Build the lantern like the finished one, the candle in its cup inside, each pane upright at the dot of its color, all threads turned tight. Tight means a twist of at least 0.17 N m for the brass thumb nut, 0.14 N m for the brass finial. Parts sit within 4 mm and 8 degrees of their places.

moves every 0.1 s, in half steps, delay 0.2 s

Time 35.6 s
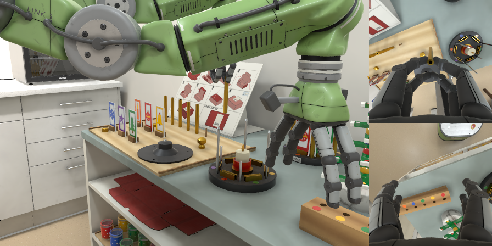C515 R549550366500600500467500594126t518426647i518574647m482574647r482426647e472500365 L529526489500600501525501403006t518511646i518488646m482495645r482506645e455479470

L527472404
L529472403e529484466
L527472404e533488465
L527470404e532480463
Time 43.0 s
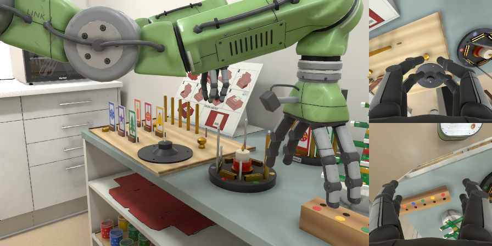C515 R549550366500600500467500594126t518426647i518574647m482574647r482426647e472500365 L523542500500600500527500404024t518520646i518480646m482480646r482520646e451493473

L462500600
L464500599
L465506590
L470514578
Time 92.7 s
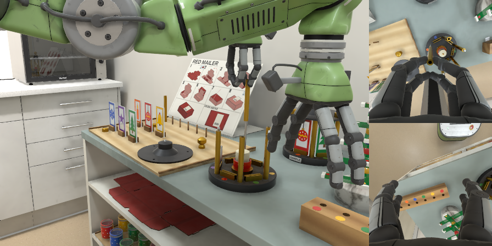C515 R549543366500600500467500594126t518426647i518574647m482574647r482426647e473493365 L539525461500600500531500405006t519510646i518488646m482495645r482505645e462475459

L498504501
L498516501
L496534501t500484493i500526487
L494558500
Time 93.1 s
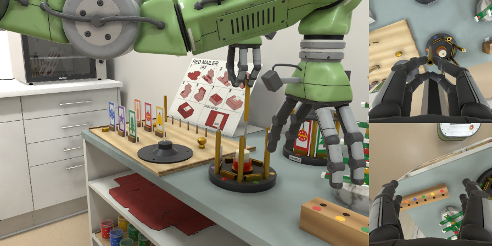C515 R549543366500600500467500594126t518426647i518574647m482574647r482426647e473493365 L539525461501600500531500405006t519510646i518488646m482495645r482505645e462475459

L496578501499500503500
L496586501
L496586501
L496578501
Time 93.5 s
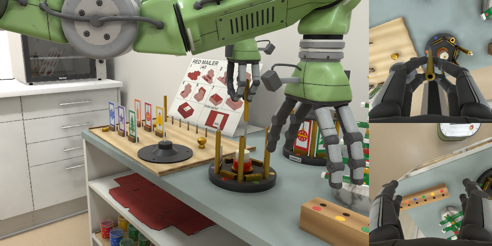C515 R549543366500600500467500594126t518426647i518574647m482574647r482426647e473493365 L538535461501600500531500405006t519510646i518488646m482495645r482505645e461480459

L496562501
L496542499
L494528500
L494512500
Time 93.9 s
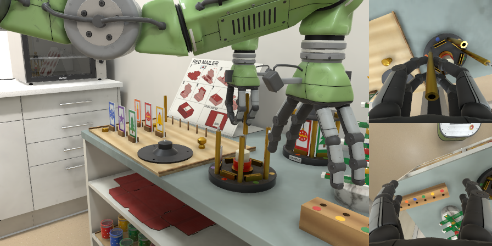C515 R549543366500600500467500594126t518426647i518574647m482574647r482426647e473493365 L539552461500600500531500405006t519511647i518489646m482495645r482505645e461487459

L494504500
hold
hold
Lt500486494i500519491m500516492r500484492
Re504498501 Lt500495499i500507498m500506498r500494498e502512499
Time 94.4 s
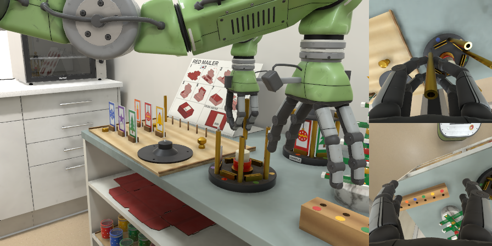C515 R549543366500600500467500594126t518426647i518574647m482574647r482426647e472493365 L539555461500600500531500405006t519511647i518489646m482495645r482505645e461488459

Lt500501500i500499500m500499500r500501500
Lt500501500i500499500m500499500r500501500
Lt500502499i500498499m500498499r500502499
Lt500502499i500498499m500498499r500502499
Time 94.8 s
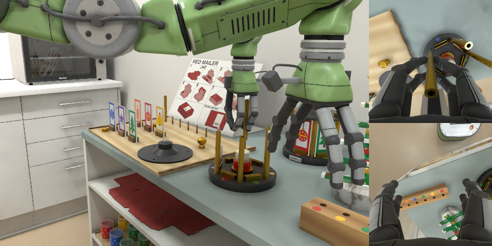C515 R549543366500600500467500594126t518426647i518574647m482574647r482426647e472493365 L539555461500600500531500405009t519513648i518487647m482493646r482506646e461490459

Lt500505499i500495500m500493500r500507500
Lt500507500i500492500m500490501r500511501
Lt500505500i500495500m500490501r500510501
Lm500493501r500507501
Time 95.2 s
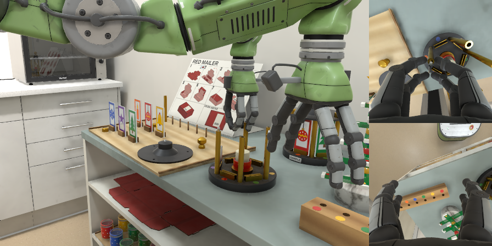C515 R549543366500600500467500594126t518426647i518574647m482574647r482426647e473493365 L538555461500600500531500405014t519515647i518485646m482491645r482509645e461490459

L498494501
L498476501
L496454501r500501500
L490440509
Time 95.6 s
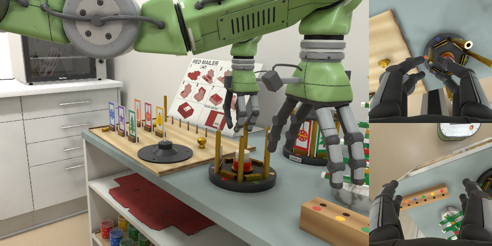C515 R549543366500600500467500594126t518426647i518574647m482574647r482426647e473493365 L538554461500600500531500405024t519520647i518480646m482481646r482519646e461490459

L484438524
L475456548
L464482572
L454496588
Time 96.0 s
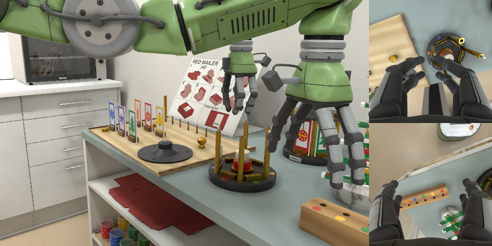C515 R549543366500600500467500594126t518426647i518574647m482574647r482426647e472493365 L537542464501600500531500405024t519520647i518480646m482481646r482519646e459485460

L450500595
L450500597
L450500595
L450500595
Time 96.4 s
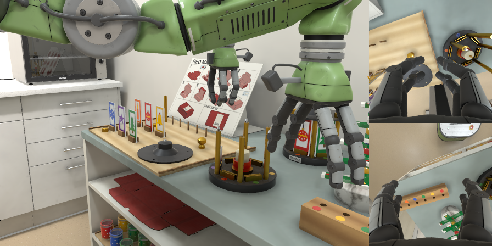C515 R549543366500600500467500594126t518426647i518574647m482574647r482426647e473493365 L528541481500600500531500405024t519520647i518480646m482481646r482520646e452486466

L451502593
L451502593
L452500594
L450500595
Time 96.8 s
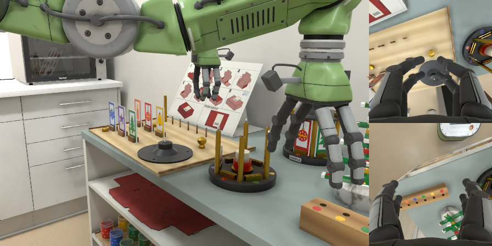C515 R549543366500600500467500594126t518426647i518574647m482574647r482426647e473493365 L517541504500600499531499405024t519520647i518480646m482481646r482520646e447487473

L450500595
L452500594
L452500594
L451500593502502499500
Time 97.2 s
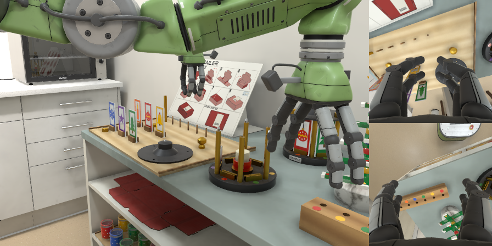C515 R549543366500600500467500594126t518426647i518574647m482574647r482426647e473493365 L506542526500600499531499405024t519520647i518480646m482481646r482520646e443487480

L449500593
L451500593
L451500593
L451500593
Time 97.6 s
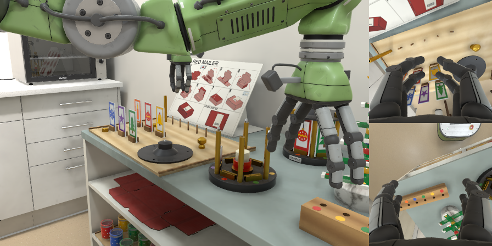C515 R549543366500600500467500594126t518426647i518574647m482574647r482426647e473493365 L497542544500600499530499405024t519520647i518480646m482481646r482520646e442487490

L449500593
L451498593
L452500590
L458508580
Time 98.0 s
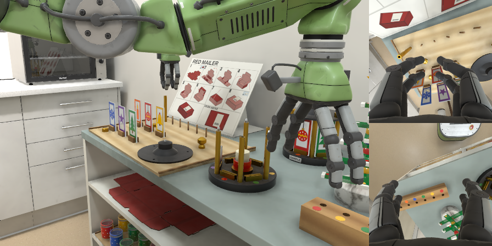C515 R549543366500600500467500594126t518426647i518574647m482574647r482426647e473493365 L485543567500600499530499405024t519520647i518480646m482481646r482520646e441484502

L464520568
L479540540
L491556513
L497556499
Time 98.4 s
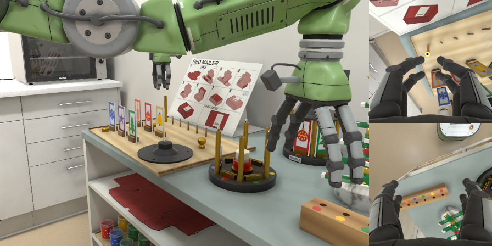C515 R549543366500600500467500594126t518426647i518574647m482574647r482426647e473493365 L477546584500600499530499405024t519520647i518480646m482480646r482520646e440480515

L501542496
L501524496
hold
hold
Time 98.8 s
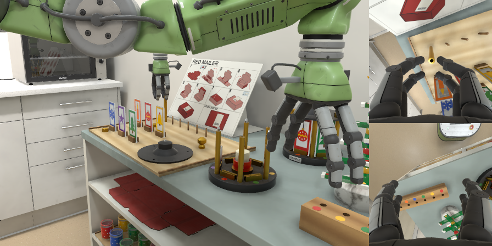C515 R549543366500600500467500594126t518426647i518574647m482574647r482426647e473493365 L476557585500600500530500405024t519520647i518480646m482480646r482520646e441483517

hold
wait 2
L502496493
hold
hold
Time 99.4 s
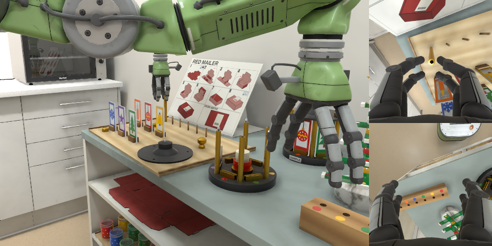C515 R549543366500600500467500594126t518426647i518574647m482574647r482426647e473493365 L476558585500600500530500405024t519520647i518480646m482480646r482520646e440484517

hold
Lt499496500i500503500m500503500r500497500
Lt499495500i500504500m500504500r500496500
L499498496t500495500m500504500r500496500
Lt500495500i500504500m500504500r500496500
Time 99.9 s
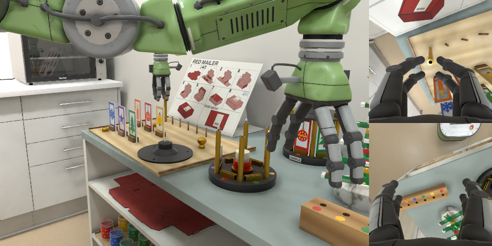C515 R549543366500600500467500594126t518426647i518574647m482574647r482426647e473493365 L477557584500600500530500405023t519519647i518480646m482481646r482519646e441484516

Lt500495500i500504500m500504500r500496500
Lt500495500m500504500r500496500
Lt500495500i500504500m500504500r500496500
Lt500500499i500499500m500504500r500496500
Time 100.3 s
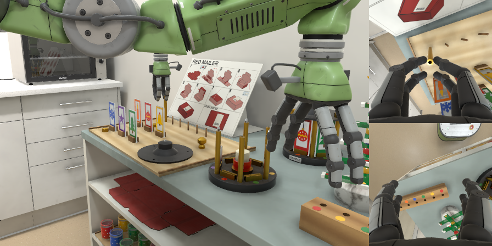C515 R549543366500600500467500594126t518426647i518574647m482574647r482426647e473493365 L477557584500600500530500405011t518512647i518485646m482486646r482514646e441484516

Lt500501499m500504500r500496500
Lm500505500r500495500
Lm500505500r500495500
Lm500505500r500495500
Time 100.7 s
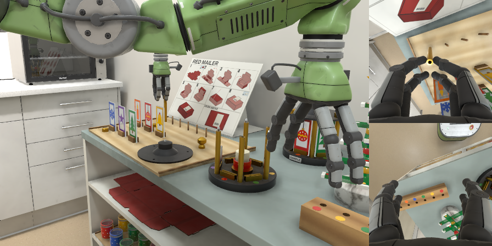C515 R549543366500600500467500594126t518426647i518574647m482574647r482426647e473493365 L477557584500600500530500405011t518512646i518485647m482491646r482509646e441484516

Lt500495499i500507498m500506497r500494497
Lt500500501i500500501m500501499r500499499
Li500501500m500502499r500498499
Lt500494497i500509496m500511495r500489495
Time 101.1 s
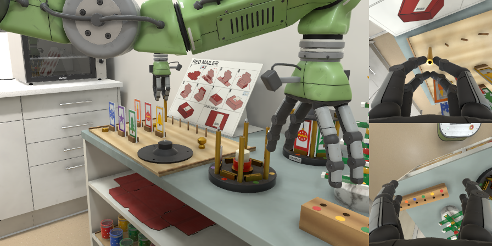C515 R549543366500600500467500594126t518426647i518574647m482574647r482426647e473493365 L477557584500600500530500405009t518511646i518486646m482494647r482506647e441484516

Lt500487493i500519491m500520490r500480490
Lt500484491i500523488m500525486r500475486
L499490498i500522489
L497468499t500486493
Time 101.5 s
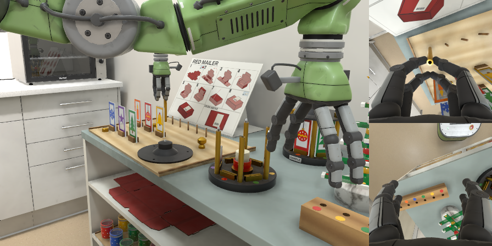C515 R549543366500600500467500594126t518426647i518574647m482574647r482426647e473493365 L477558584500600500530500405008t518510646i518487646m482494646r482506646e441484516

L497446497
L499430496
L501424489
L508430470
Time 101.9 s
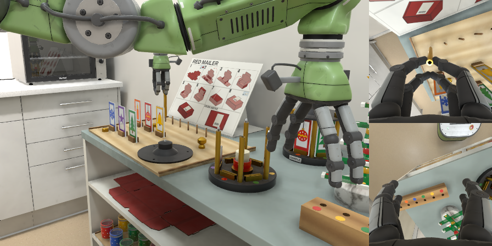C515 R549543367500600500467500594126t518426647i518574647m482574647r482426647e473493365 L477550584500600500530500405006t518509645i518487645m482495646r482505646e440482516

L516446449
L524468423
L533484402
L536490393
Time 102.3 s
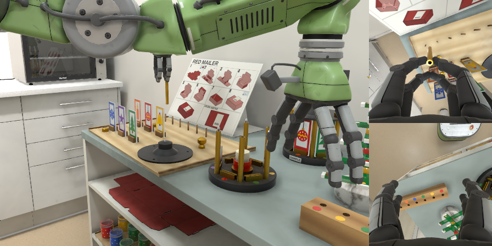C515 R549543367500600500467500594126t518426647i518574647m482574647r482426647e473493365 L479537577501600501530501405006t518509645i518487645m482495646r482505646e440478511

L536492393e499514435
L536492393e498516438
L534492393
L534494393e497508444
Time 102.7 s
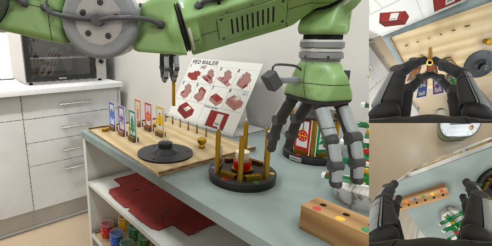C515 R549543366500600500467500594126t518426647i518574647m482574647r482426647e473493365 L487535555500600501530501405006t518509645i518487645m482495646r482505646e439481496

Re502500499 L536494393e499520450
L536492393
L536492393
L536492393
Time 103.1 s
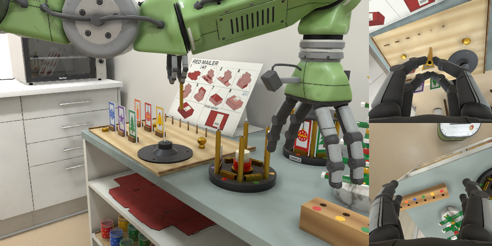C515 R549543366500600500467500594126t518426647i518574647m482574647r482426647e473493365 L495533532500600501530501405006t518509645i518487645m482495646r482505646e437484483

L536494393
L536494393498502501500
L534492393
L535492395
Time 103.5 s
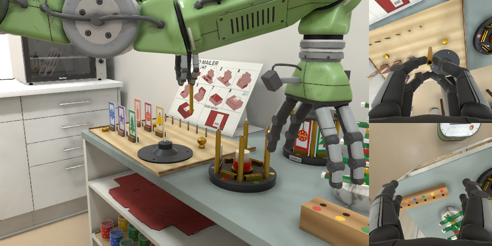C515 R549543366500600500467500594126t518426647i518574647m482574647r482426647e473493365 L503531509500600501530501405006t518509645i518487645m482495646r482505646e436484473

L535492395
L535492395
L535492395
L535492395
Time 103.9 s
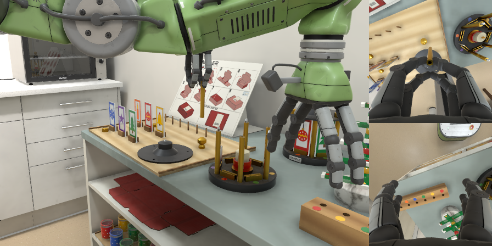C515 R549543366500600500467500594126t518426647i518574647m482574647r482426647e473493365 L511530486500600501529501404006t518509645i518487645m482495646r482505646e438484466

L532494400
L529502411
L522514430
L510532459
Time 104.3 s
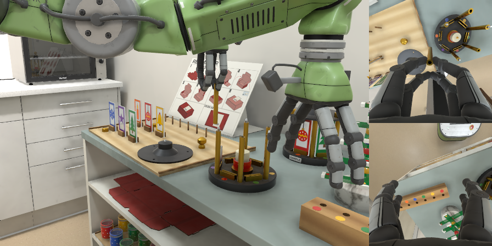C515 R549543366500600500467500594126t518426647i518574647m482574647r482426647e473493365 L519529464500600501529501404006t518509645i518487645m482495646r482505646e443482460

L502542485
L499538498
L497528503
L496514501
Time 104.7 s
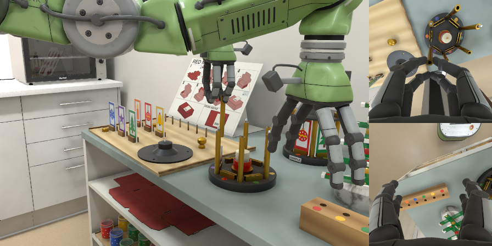C515 R549543366500600500467500594126t518426647i518574647m482574647r482426647e473493365 L522536456499600501529501404006t518509645i518487645m482495646r482505646e445484457

hold
hold
hold
hold
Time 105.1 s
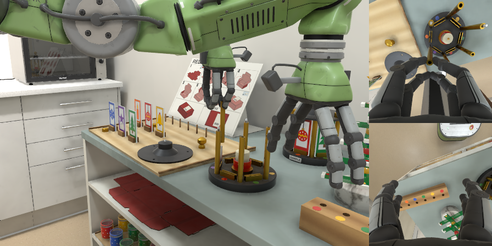C515 R549543366500600500467500594126t518426647i518574647m482574647r482426647e473493365 L522539456500600500529500404006t518509645i518487645m482495646r482505646e445486457

L497500503
L495500506
hold
hold
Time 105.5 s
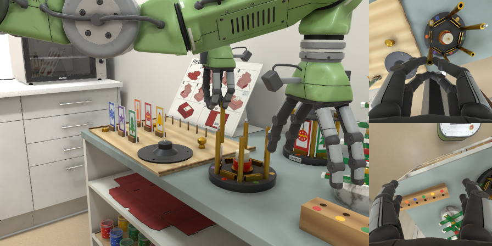C515 R549543366500600500467500594126t518426647i518574647m482574647r482426647e473493365 L522539456500600500529500404006t518509645i518487645m482495646r482505646e445486457

hold
L498504501
L500508500
L498512501
